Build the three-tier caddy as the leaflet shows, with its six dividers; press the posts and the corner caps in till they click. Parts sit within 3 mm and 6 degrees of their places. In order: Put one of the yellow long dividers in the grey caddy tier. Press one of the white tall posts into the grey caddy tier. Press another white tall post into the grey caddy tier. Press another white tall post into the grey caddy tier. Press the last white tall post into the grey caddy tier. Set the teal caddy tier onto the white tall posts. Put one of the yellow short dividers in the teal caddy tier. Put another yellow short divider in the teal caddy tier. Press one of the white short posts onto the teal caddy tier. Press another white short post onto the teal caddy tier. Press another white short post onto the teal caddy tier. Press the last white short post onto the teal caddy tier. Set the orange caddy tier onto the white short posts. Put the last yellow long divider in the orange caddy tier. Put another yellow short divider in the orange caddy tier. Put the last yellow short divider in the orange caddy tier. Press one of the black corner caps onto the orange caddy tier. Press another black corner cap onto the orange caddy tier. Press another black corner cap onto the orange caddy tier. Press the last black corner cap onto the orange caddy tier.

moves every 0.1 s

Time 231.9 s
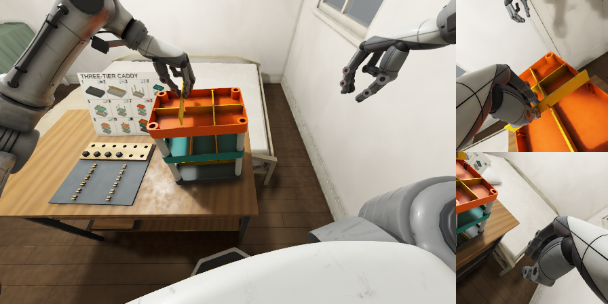C552 R573551335499600500472499596019t516533634i526568635m506568636r490543571e645518255 L466567360509600501401509494000t517457634i526442635m507442635r488459567e387558301 E483552

hold
L501502499500501501500
L501504500499502502500
L501506500
L500506500
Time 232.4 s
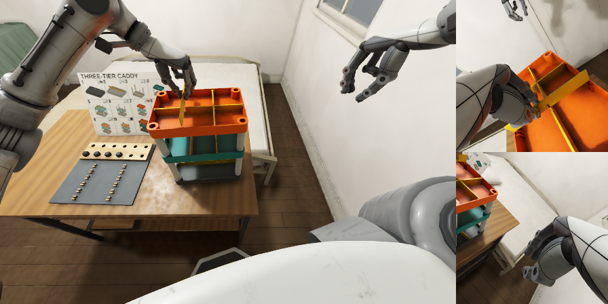C552 R573551335499600500472499596019t516533634i526568635m506568636r490543571e645518255 L467569360508600500400508496000t517457634i526442635m507442635r488459567e388558302 E483552

L498505499
L496503498
L496502498
L497501498
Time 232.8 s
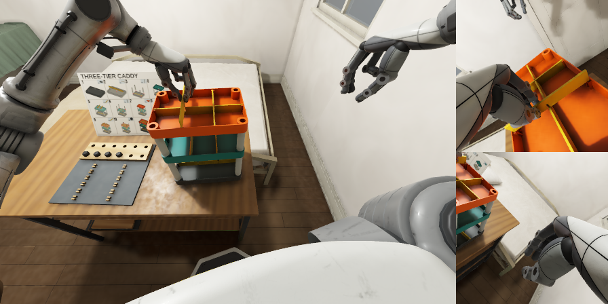C552 R573551335499600501472499596019t516533634i526568635m506568636r490543571e645518255 L466571360508600500400508496000t517457634i526442635m507442635r488459567e387559302 E483552

L500500499
L502500499
L501501499
L498501498
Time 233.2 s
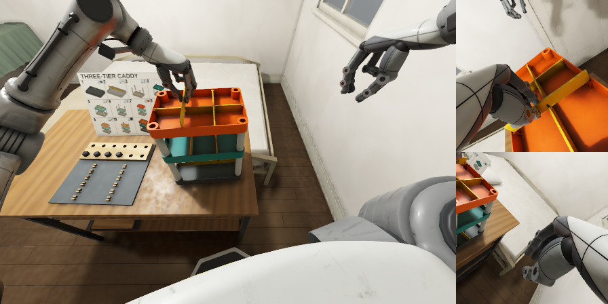C552 R573551335499600500472499596019t516533634i526568635m506568636r490543571e645518255 L467571360508600500400508496000t517457634i526442635m507443635r488459567e388560302 E483552

hold
L499500499
hold
hold
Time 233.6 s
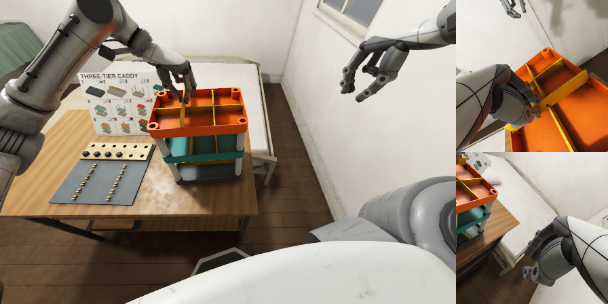C552 R573551335499600500472499596019t516533634i526568635m506568636r490543571e645518255 L466572360508600500400508496000t517457634i526442635m507443635r488459567e387560302 E483552

hold
L499505498
L499510498
L499512498
L500511499
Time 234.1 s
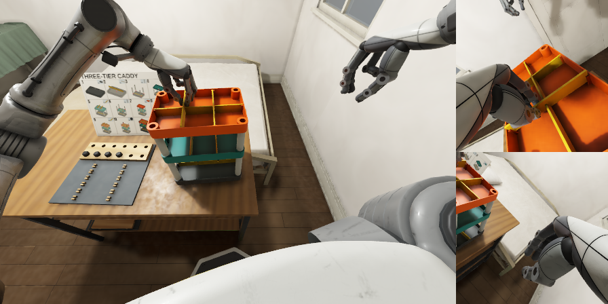C552 R573551335499600500472499596019t516533634i526568635m506568636r490543571e645518255 L466575360508600500400508496000t517457634i526442635m507442635r488459567e387562301 E483552

L500507499
hold
L499500498
hold
Lt503484494i498508497m499509496r501501501
Lt501495498i499503499m500503499r500501500
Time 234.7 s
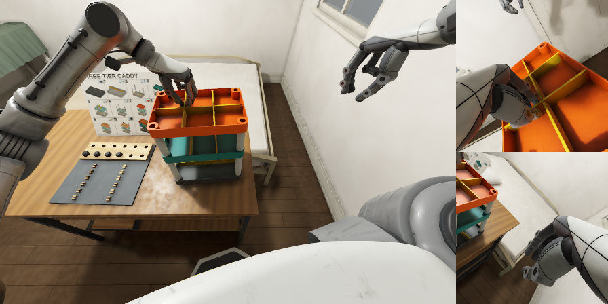C552 R573551335499600500472499596019t516533634i526568635m506568636r490543571e645518255 L466577360508600500400508496000t517457634i526442635m506442635r489460567e387563301 E483552

Lt500501500i500499500m500499500r500499500
Lr499499499
Li500499500m500499500
Lt500501500i500499500m500499500
Lt500503500i500497500m500497500
